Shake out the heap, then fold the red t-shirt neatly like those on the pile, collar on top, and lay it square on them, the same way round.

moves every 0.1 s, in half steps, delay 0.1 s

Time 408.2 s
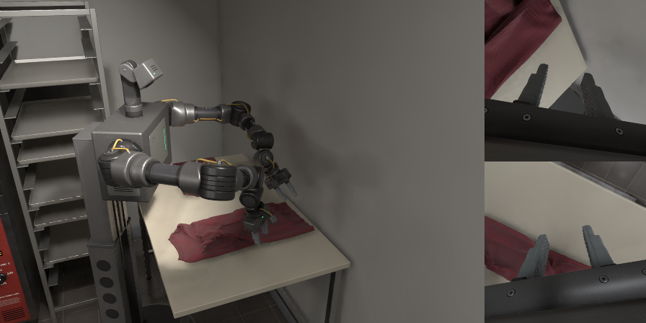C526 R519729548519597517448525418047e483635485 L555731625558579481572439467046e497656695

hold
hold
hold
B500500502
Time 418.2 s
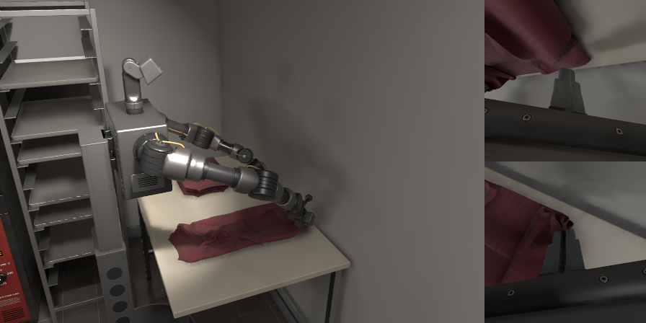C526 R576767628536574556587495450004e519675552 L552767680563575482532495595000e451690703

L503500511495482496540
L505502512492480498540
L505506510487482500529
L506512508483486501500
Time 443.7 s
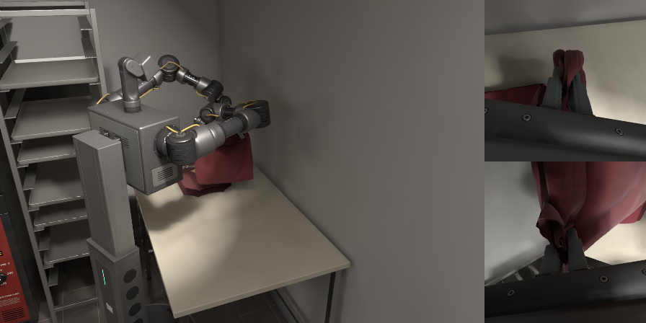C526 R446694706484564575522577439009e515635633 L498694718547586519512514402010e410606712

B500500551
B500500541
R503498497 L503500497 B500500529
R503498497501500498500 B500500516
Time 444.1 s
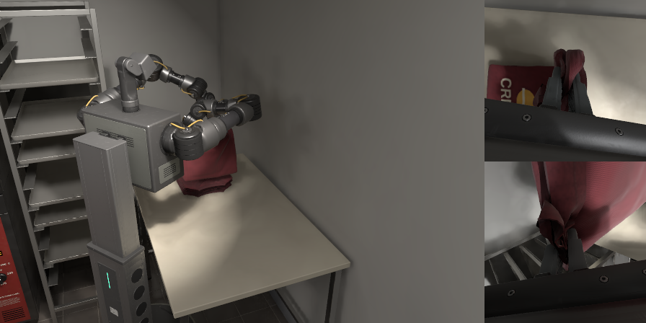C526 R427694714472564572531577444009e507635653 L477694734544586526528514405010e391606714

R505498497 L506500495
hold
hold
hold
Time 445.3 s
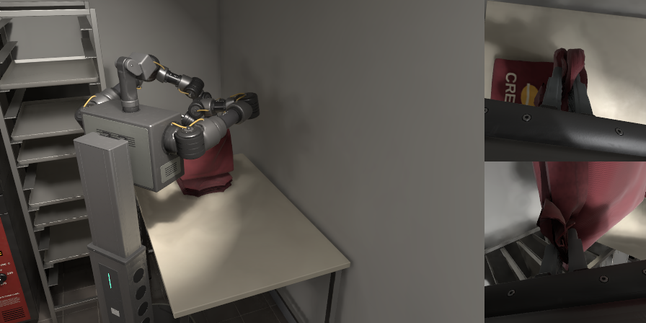C526 R425694715470564571533576444009e506634657 L474694736543586527531514406010e388607714

hold
hold
hold
hold
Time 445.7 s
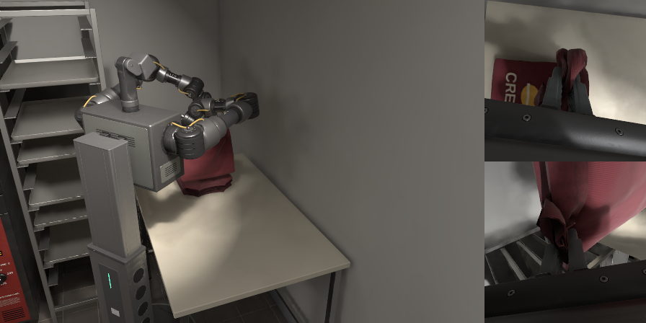C526 R424694715471564571533576444009e506634657 L474694736543586527531514406010e388607714

hold
hold
hold
hold
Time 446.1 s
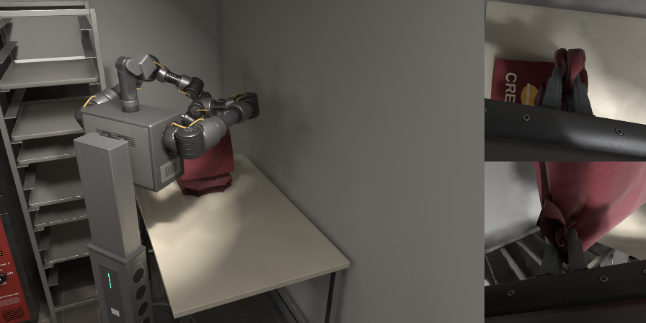C526 R424694715470564571533576444009e506634657 L474694736543586527531514406010e388607714

hold
hold
hold
L499498502
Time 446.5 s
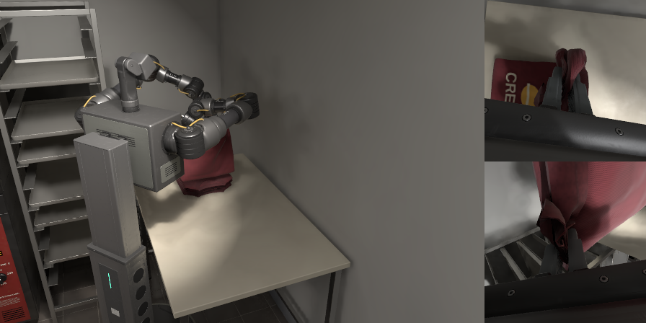C526 R424694715470564571533576444009e506634657 L474694736543586527531514406010e388607714

R495496509502500501500 L495496511502498501500
R490494520504500501500 L489496524504496501500
R484494533506500502500 L485494535506496502500
R478494544508500502500 L480494544507496504500
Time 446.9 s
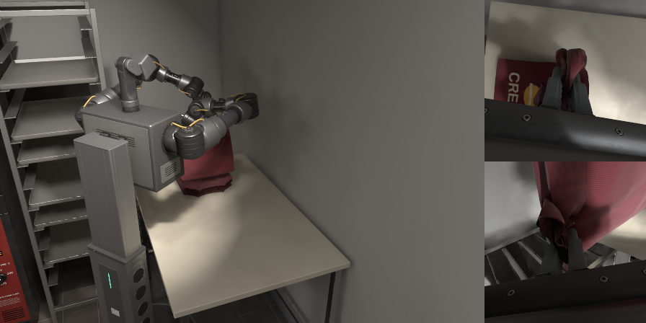C526 R424694717470564571532577445009e505635657 L473693738542586528531515406010e388606714

R476494551508500502500 L478494550509494505500
R475494553509500505500 L475494553511494504500e490512514
R475496555511500505500 L474496557511494505500
R474498559511500504500 L474498559511492505500
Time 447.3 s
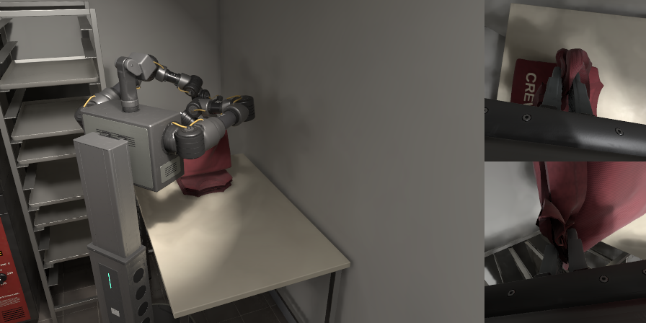C526 R419693726470560574531580448009e501639660 L469692748538586534534522408010e386607716

R470498564511500504500e469520518 L472500563513492506500e492518512
R468498572511500505500e463520518 L466500571515492507500e490524518
R460498582513500506500e454528521 L461498586515490507500e490528518
R454498595517500507500e442532524 L458498598517488507500e490536520
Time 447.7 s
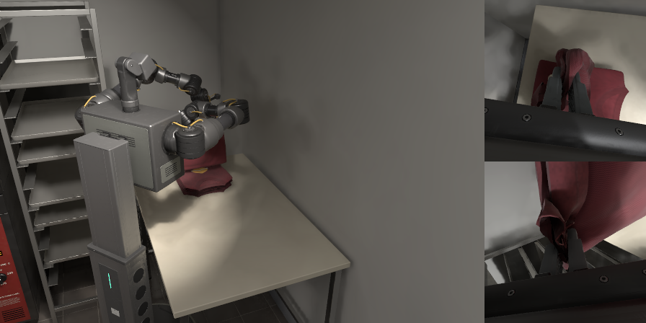C526 R414692740468553578528584454009e494644664 L463692761533584543537531412010e384611719

R453500601519500508500 L454500601519488508500e492542520
R455498599517500507500 L455500599520490508500e497542518
R455498599517500507500 L455498599520488510500e503542509
R460504590515500505500 L458504590516490509500e508546509
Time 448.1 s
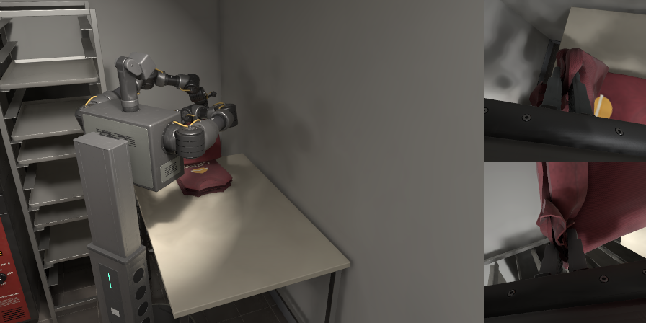C526 R404692763466542584524590464009e480650669 L453692785523579557541545421010e383619723

R481538540504500501500 L481538540505496504500e510548509
R509574486493500496500 L509576486494502500500
R527592454487500494500 L527592454488506498500
R532588445485500495500 L533588445486508498500
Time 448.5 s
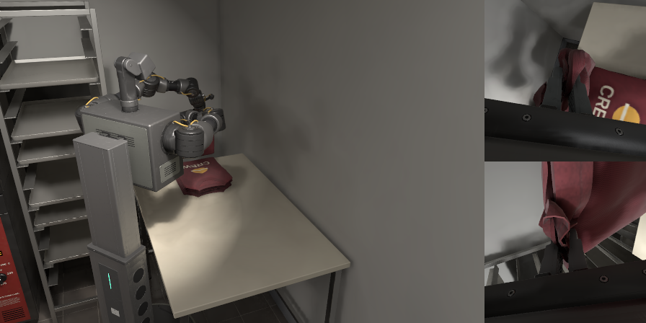C526 R399698774465539585523592468009e469658671 L448698796518577561543550424010e384629725

R528578444485500495500 L532578445488506498500
R523568446487500494500e530516490 L525566445490504499500
R522562448487500494500 L523562446490504499500
R525564447487500494500 L525562447490506499500
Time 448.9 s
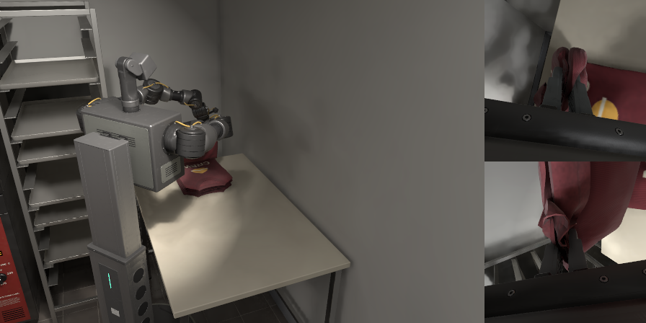C526 R405716763467549581526587458009e477664668 L454716784521582553539542418010e387638724

R525564447489500495500 L527562447488506498500
R527562447489500495500 L527562446488504498500
R527560447489500496500 L527560446490504497500
R525562447489500496500 L525560447490506497500
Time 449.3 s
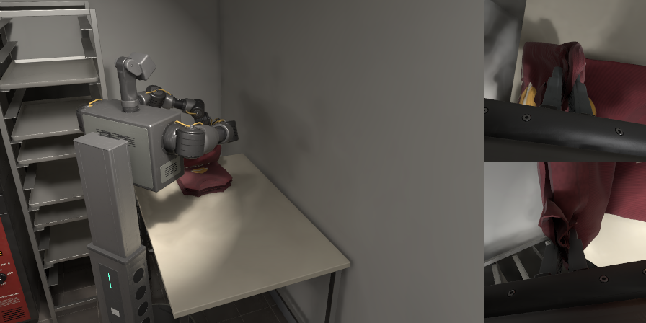C526 R411732750470558576530581450009e483669665 L460732771524587544536534413010e391646722

R525564447487500494500e521518486 L525562447490506499500
R525562447487500494500e519516487 L525562447490504499500
R527560447487500494500e519520485 L525562447490504499500
R523560446489500495500e517524484 L525560447488506498500
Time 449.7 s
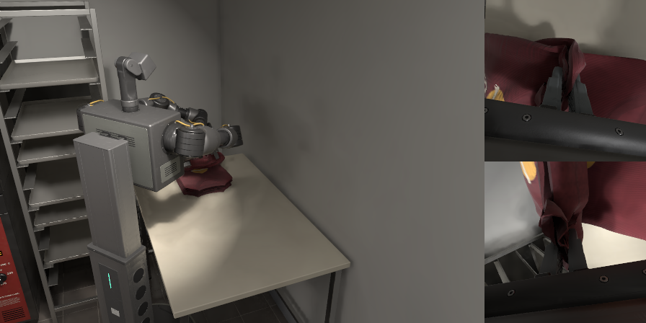C526 R416745739472565571532576443009e488674662 L465745760526589537533527410010e395655719

R519546460490500497500 L521544458
R513530472492500498500 L515528471494502498500
R507514485 L507514485
hold
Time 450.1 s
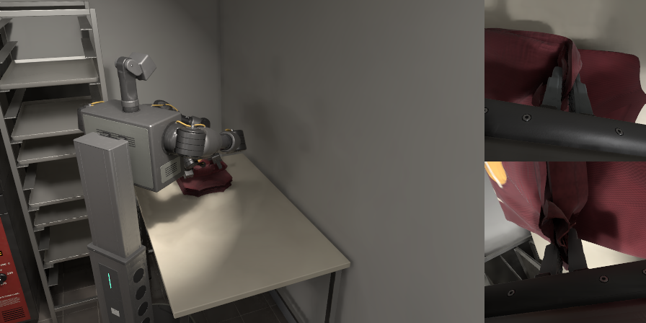C526 R420755730473570566534571439008e491678659 L469755752527591531531523408010e398662715

R500500500
hold
hold
hold
R500498500
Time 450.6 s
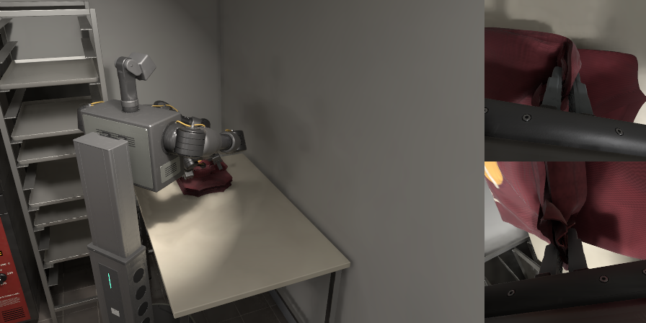C526 R420756729474571566534570438009e492678659 L470756751527591531531522408011e399663715

hold
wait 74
R503504490 L503506490500500500500
R505508483 L505510483502500501500
R506512481 L506514479504498501500
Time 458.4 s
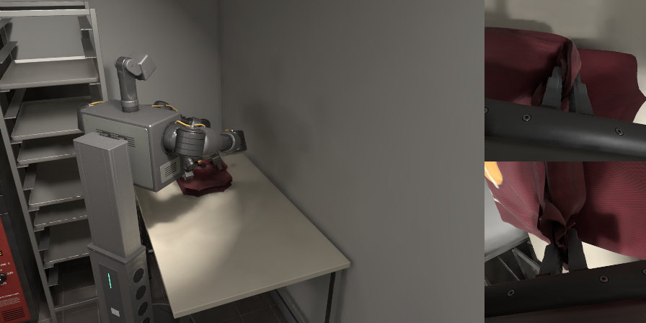C526 R421756728474571566534570438009e492678659 L470756750527591531531523408011e399663714

R505512483 L505516478505498504500
R504512487 L504516480503498503500
R504510489 L503516482501498502500
hold
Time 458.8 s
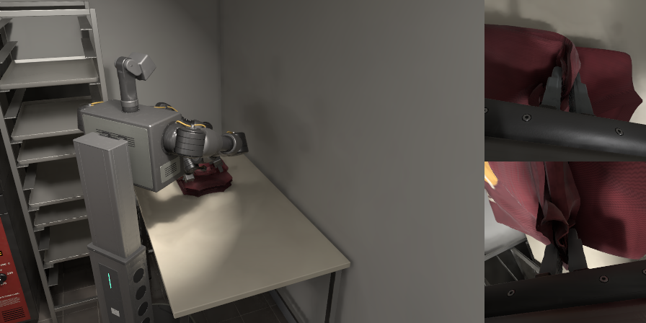C526 R421758725474570566534571438009e494680657 L471758747525589537533528410011e401664712

hold
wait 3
R501504496498498499511 L502510492496500501511
R502504494498498499519 L503510490496500501523
R504504493 L504510487
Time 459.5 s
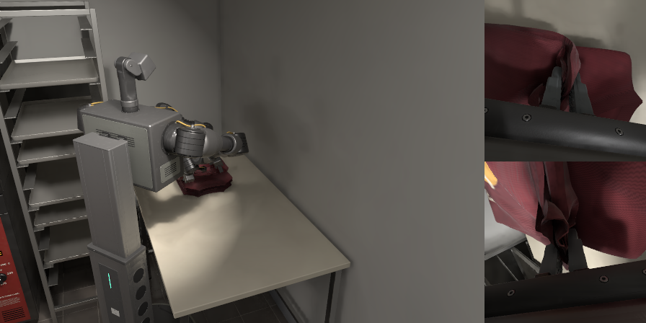C526 R421758725474570567534571439009e494680656 L471758747524589538533529410011e402664711

R506506487 L503502490498500499511
R508510480 L505498485
R510510474 L509496478
R514510467 L516498469
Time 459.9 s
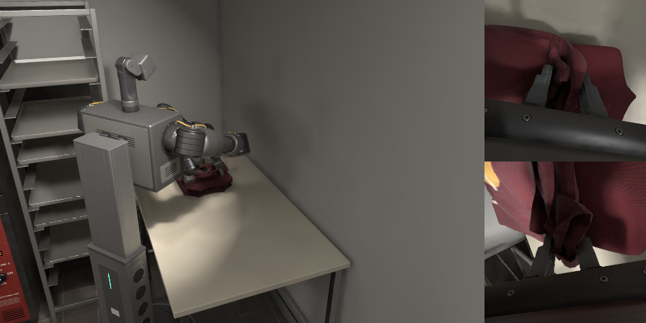C526 R422758723473570566534571439026e496680655 L472759743524590537533528410036e402665711

R519510458496500499500 L517498463
R520510454493500496500e519492491 L519498460501500496500
R521510452489500495500 L520496456502500494500
R520508454489500495500 L517498457502500494500
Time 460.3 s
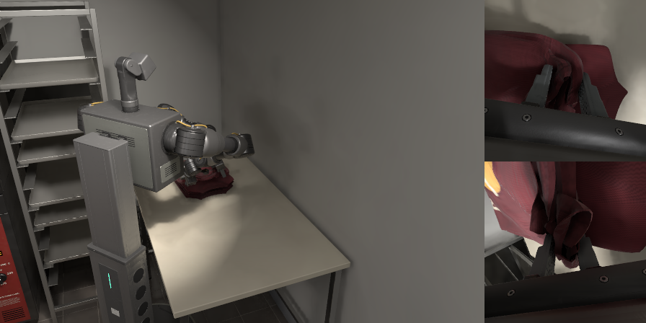C526 R425758715474571566534570438027e501680653 L475758736525589537533528410036e404664709

R520506456 L517498459
R519502458 L519496460
R519496460 L519492460
R514488467 L515486465
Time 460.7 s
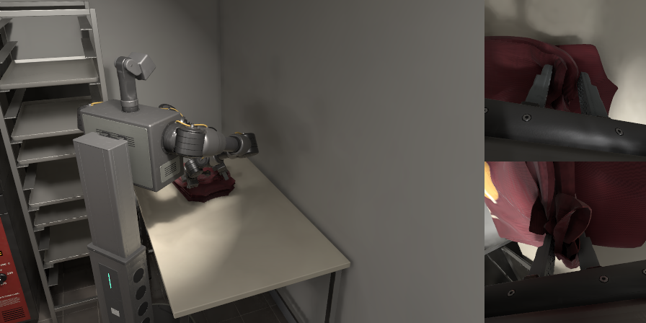C526 R429758706475574563536567435027e506679650 L479757727528588538534528410036e407664706

R512480474 L510480474
R504484487 L504486487
hold
hold
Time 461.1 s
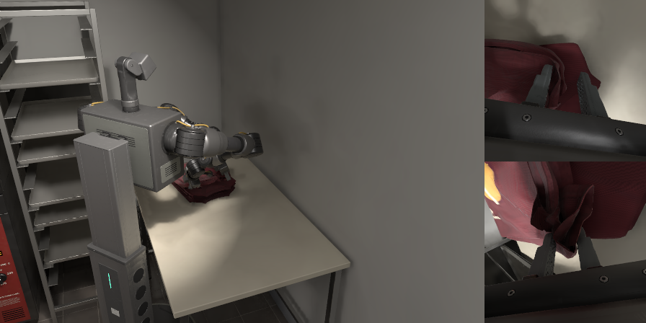C526 R431755700475574562536567435028e510677647 L481754721528588538534528410036e409663704

hold
hold
hold
hold
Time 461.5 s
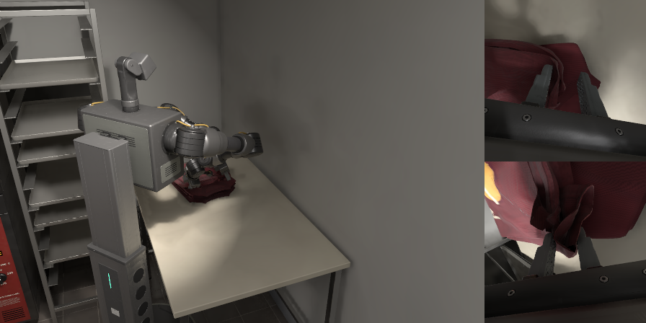C526 R431755700475574562536567435028e510677648 L481754721528588538534528410036e409663704

L501500498
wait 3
L500500500
hold
hold
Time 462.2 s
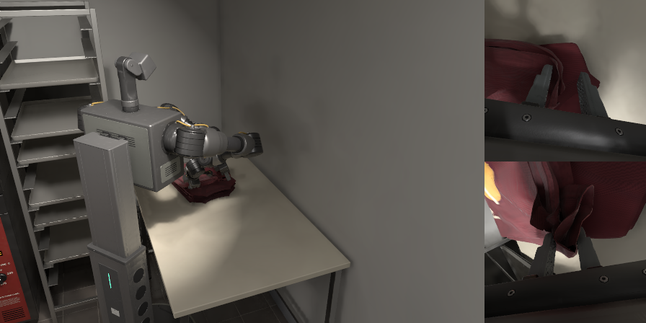C526 R431755700475574562536567435028e510677648 L481755721528588538534528410036e409663704

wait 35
R500496500500500500508 L500496500500500500504
R500494500500500500517 L500492500500500500509
R500490500 L500490500
R501488498e501488504 L500490500
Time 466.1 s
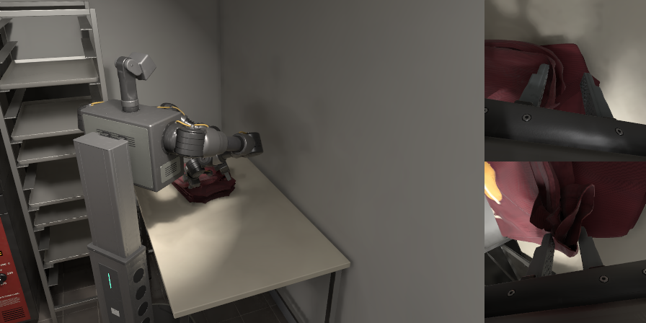C526 R431754700475574562536567435039e510676648 L481753721528588538534528410045e409662704

R501486498e502484507 L500486500
R501482498 L498480499
R504478487 L495472496499500498500
R510472474500500500505 L490464491499502496500
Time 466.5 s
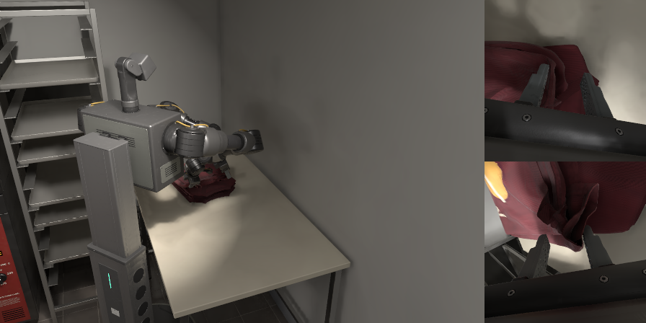C526 R431751700475574562536567435045e510674649 L481751721528589537534528410045e409660705

R517464457 L482452484499502496500
R523456446 L477440480500502494500
R524452441 L473436477502500494500
R526452443e530456484 L472438477504498495500e483452520
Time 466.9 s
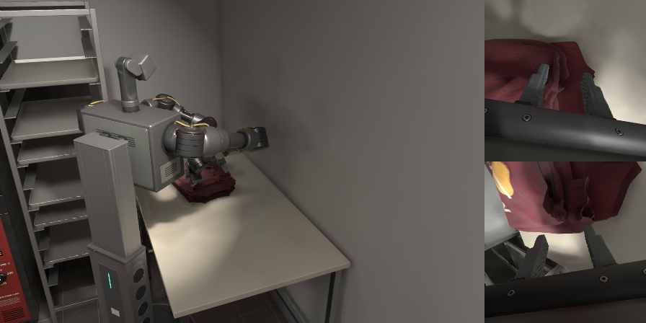C526 R436742690475574562536567435050e516669645 L477739718532587537534526409045e404653712

R530454444e531452482 L470440474504498495500e486452510
R532458445e529456480 L468442474506498495500
R524468457e522468484 L476458476
R516480476e514478490 L486474485502500499500
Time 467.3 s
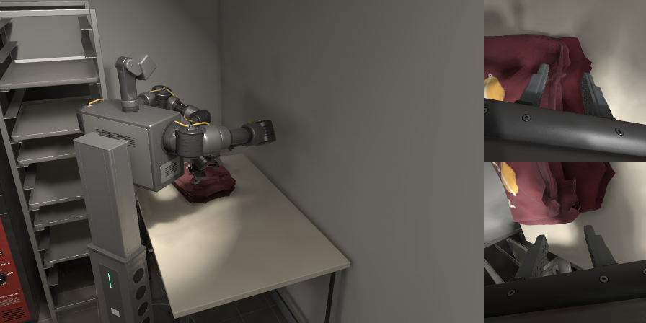C526 R441734679475574562536567435050e523660641 L471727713535585540536527411045e401643715

R507492490e506488495 L493488496
Re500496500
hold
hold
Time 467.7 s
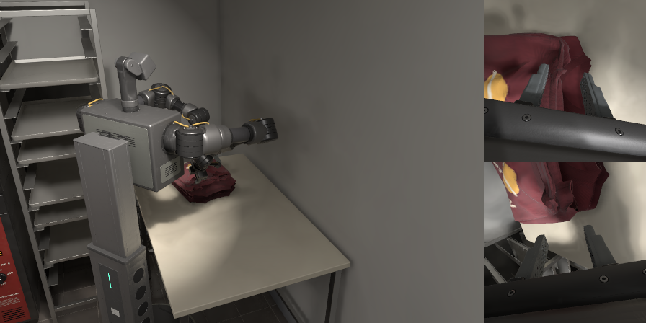C526 R443731676475574562536567435050e524657640 L469724711536584541536528411045e400640715

L488500511501496502500
L475502528503494505500
L461504547503490509500e485474508
L451506558505488512497e488470507
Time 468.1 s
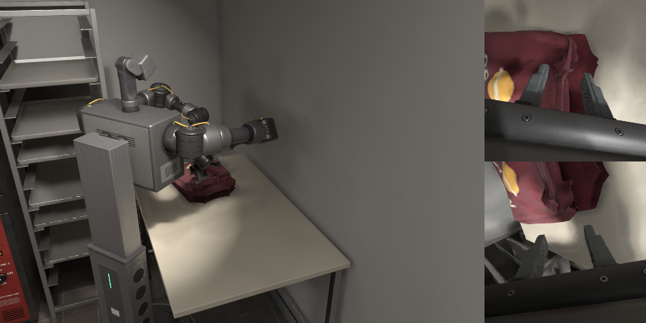C526 R443731676475574562536567435050e524657640 L467724714533584543538530412045e399640716

L447506563507486512500e484484510
L445510563506486514500e486496510
L446512561506486514500e495486503
L445516558508486515500e498488499
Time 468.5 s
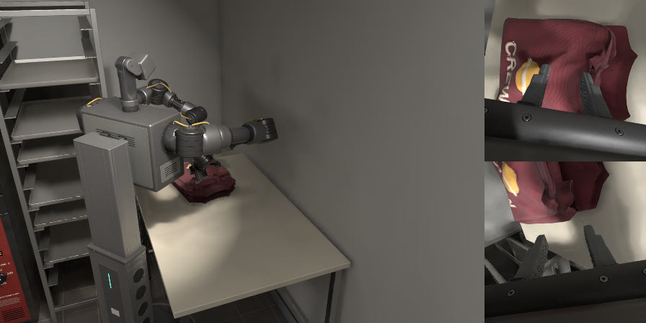C526 R443731676475574562536567435050e524657640 L455726729519585549543538418042e396636718

L448520555507486512500e492504506
L450528554503490509500e483514514
L457542545e477528520
L466556536501498502500e478538516
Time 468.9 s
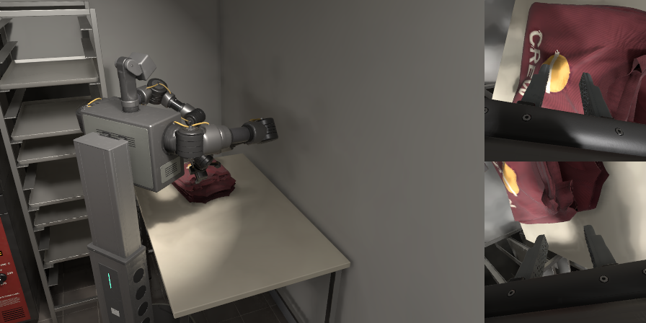C526 R443731676475574562536567435050e524657640 L445730739508584553547544423042e394636720

L479568521
L494574505
L501576498
L502572499e494568500
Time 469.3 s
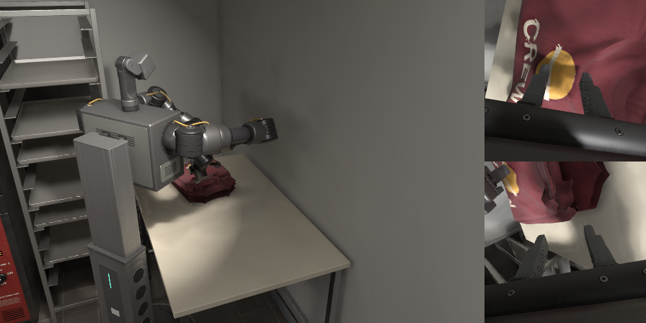C526 R443731676475574562536567435050e524657639 L440746744507584554547545424042e392646722

L500556500e489560501
L498534501e494534500
L500514500501500498497e501510498
Le500502500
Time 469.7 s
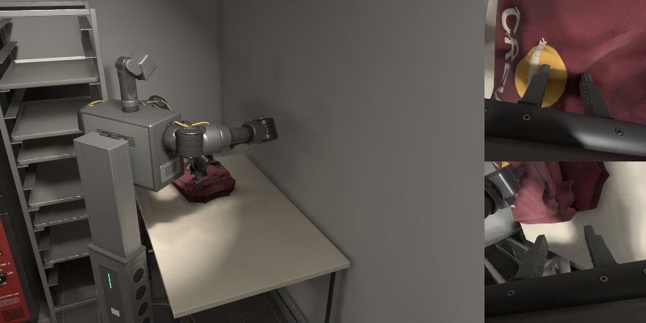C526 R443731676475574562536567435050e524657640 L440757745507584554547545424041e391658721

hold
L500504500500500500496
hold
L498502499500500500503
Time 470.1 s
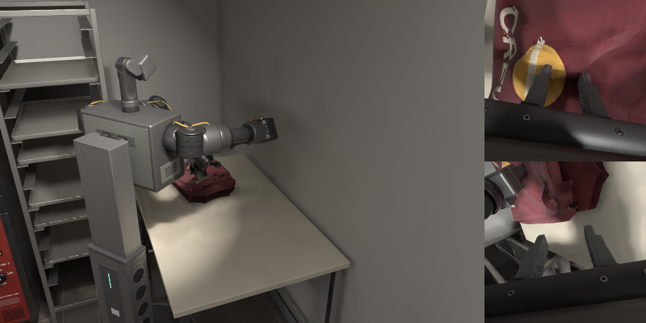C526 R443731676475574562536567435050e524657640 L441757744508584554547545424037e391658721

hold
hold
hold
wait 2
L500488500
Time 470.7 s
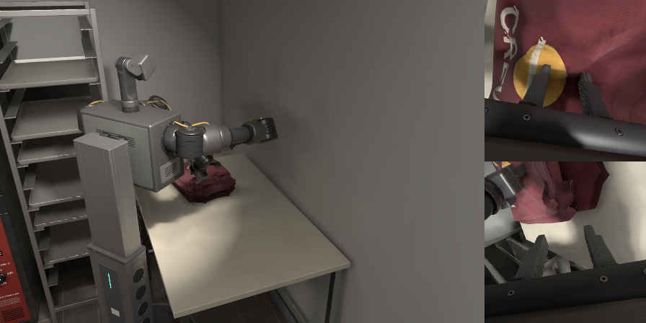C526 R443731676475574562536567435050e524657640 L440757744508584554547545424040e391658721

L500470500
L501450498498502499500
L502438494496502499505
L509436490492502498500
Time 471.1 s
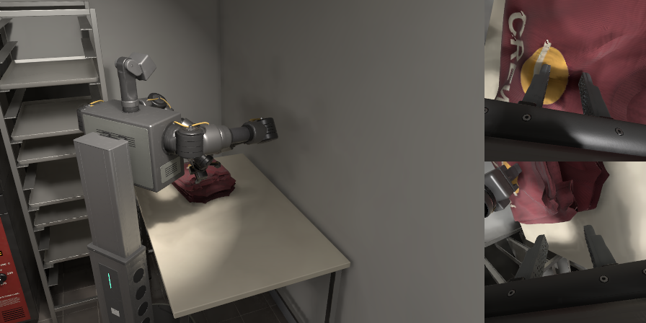C526 R443731676475574562536567435050e524657640 L441753744508584554547545424040e390654722

L517436486489504496509
L525438480487504496500
L527446479489504496500
L524460482491504495500
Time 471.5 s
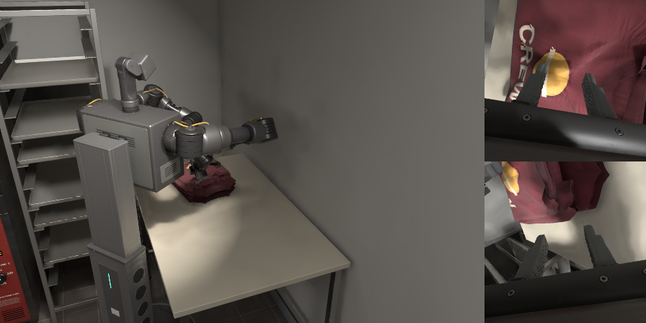C526 R443731676475574562536567435050e524657640 L443739742511587548546539420049e387644724

L514478488
L508490494498500499500
hold
L500500500
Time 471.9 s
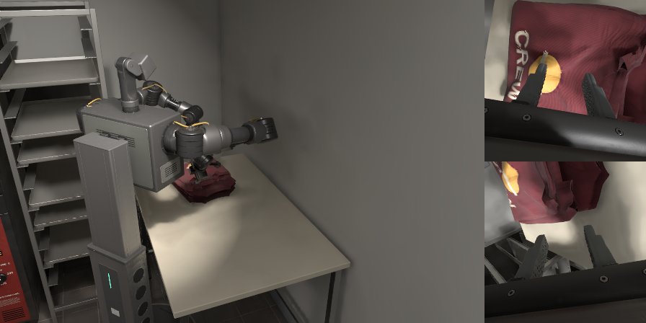C526 R443731676475574562536567435050e524657640 L447731738514589543545533417049e388640724

hold
R498500501 L500500500498500499500
R495504509496498499500 L505504497492502498500
R494510519491496495497 L512510493485504495500
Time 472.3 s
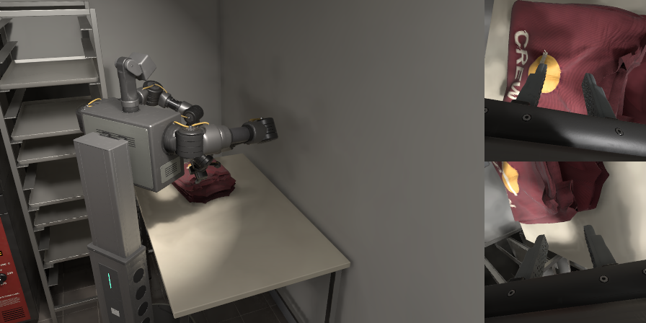C526 R443731676475574562536567435050e524657640 L448731738514589543545533417049e387640724

R491516531488496490500 L520516489478504495500
R489522536485494489496 L525518487473506494497
R488522538481492488500 L527520487469506491500
R488520538481494488500e441460549 L527518485469506491496
